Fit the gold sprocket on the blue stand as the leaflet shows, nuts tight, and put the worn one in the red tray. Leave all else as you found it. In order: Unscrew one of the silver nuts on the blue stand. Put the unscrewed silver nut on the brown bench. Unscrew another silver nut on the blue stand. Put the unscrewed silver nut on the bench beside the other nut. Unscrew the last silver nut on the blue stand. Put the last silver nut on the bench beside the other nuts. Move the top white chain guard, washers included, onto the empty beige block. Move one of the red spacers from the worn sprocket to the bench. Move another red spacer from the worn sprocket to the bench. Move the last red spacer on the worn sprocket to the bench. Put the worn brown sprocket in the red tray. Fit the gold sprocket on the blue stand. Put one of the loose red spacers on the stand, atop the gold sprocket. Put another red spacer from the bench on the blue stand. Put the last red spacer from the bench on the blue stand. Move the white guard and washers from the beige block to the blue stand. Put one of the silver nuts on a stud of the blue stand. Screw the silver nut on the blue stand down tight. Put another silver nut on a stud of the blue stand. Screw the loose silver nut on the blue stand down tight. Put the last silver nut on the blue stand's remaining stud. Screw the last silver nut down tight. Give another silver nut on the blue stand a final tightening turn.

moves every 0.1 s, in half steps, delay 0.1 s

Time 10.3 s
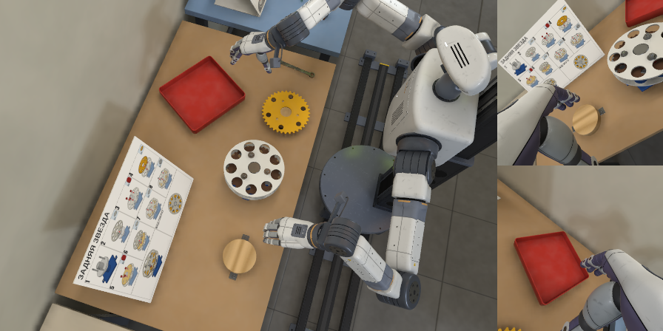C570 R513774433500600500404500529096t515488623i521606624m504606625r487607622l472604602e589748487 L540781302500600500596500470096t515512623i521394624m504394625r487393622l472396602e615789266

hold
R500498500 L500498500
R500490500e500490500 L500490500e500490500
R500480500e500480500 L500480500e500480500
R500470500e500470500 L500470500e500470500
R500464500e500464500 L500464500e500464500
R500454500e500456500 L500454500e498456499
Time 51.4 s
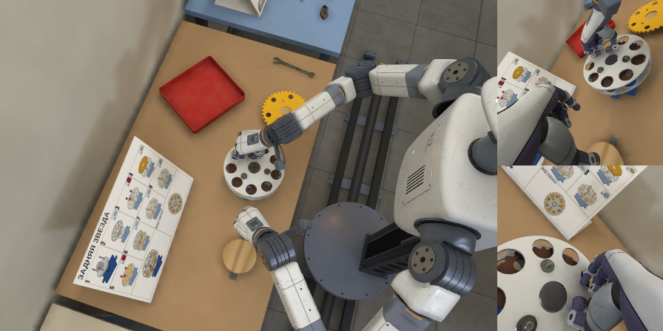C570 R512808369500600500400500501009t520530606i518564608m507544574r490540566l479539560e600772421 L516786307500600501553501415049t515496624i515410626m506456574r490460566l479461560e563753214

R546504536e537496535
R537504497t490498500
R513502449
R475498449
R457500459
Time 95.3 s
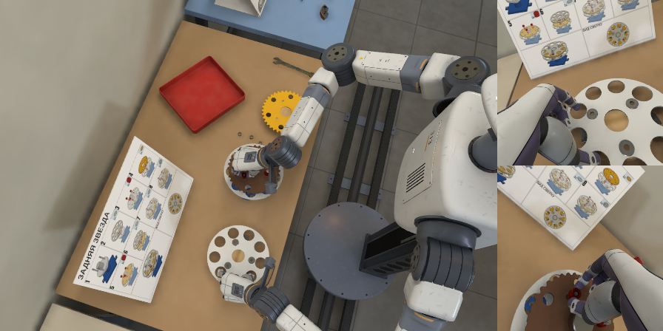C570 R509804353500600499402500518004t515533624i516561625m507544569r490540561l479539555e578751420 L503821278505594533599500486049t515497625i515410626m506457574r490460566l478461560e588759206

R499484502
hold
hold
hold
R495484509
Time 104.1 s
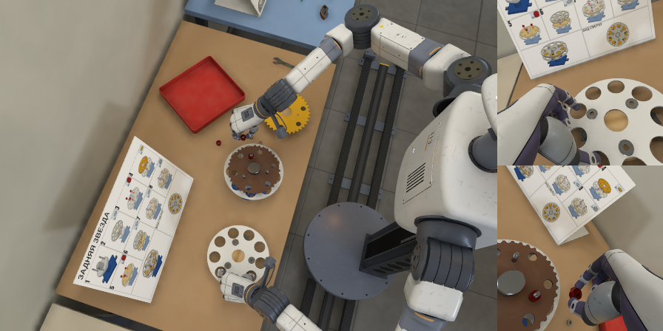C570 R505796386501600499401501487005t515532624i516561625m507544566r490542559l479541554e592739443 L503821278505594533599500486049t515497625i515410626m506457574r490460566l478461560e588759206

R456564555500524500500
R476594527
R492610509
R499608502
R503594499e500538474
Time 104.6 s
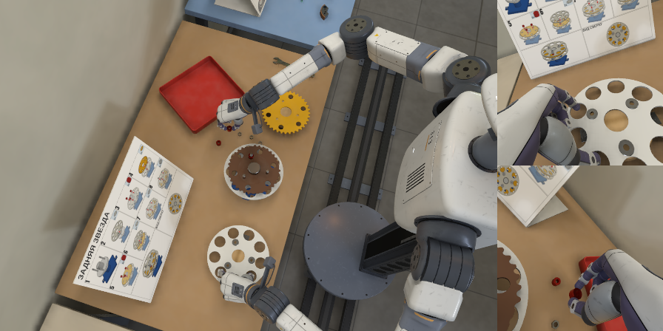C570 R497813396501600499400501502005t515532624i516561625m507544567r490542559l479541554e590746438 L503821278505594533599500486049t515497625i515410626m506457574r490460566l478461560e588759206

R502574497e498528477
R499548497
R501532498t500503499
R500516500t500501500i500499500
Rt500499500i500501500
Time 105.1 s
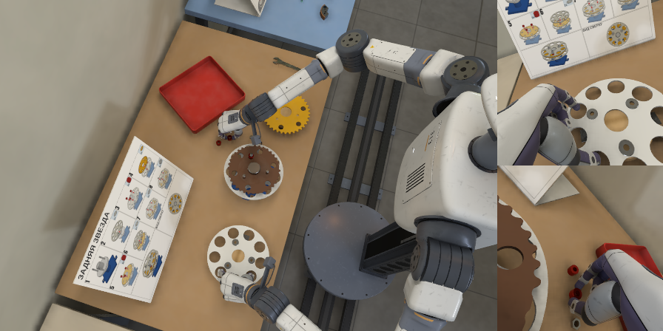C570 R497831396501600499400501501005t515532624i516561625m507544567r490542559l479541554e590753432 L503821278505594533599500486049t515497625i515410626m506457574r490460566l478461560e588759206

Rt500497500i500503500
Rt500496500i500504500
hold
Rt500497500i500503500m500499503r500499503l500500502
hold
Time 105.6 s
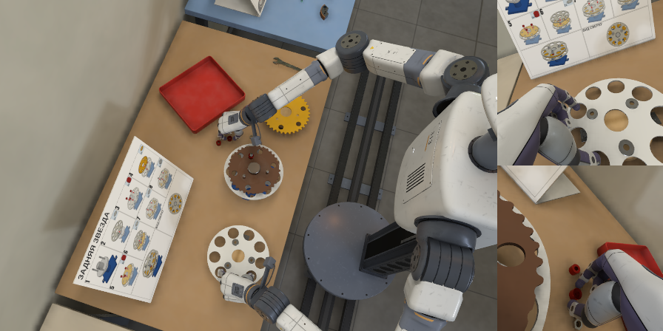C570 R497831396500600500400500501011t515528624i516565625m507544567r490542559l479541554e590754432 L503821278505594533599500486049t515497625i515410626m506457574r490460566l478461560e588759206

Ri499501500m500499503l500499502
Rt500499500i499501500m500500502r500500502l501499503
Rt500499501m500500502r500500502
Rm500500502r500500502l500500502
Rm500500502r500500502l500500501
Rt500499500m499500502
R500488500
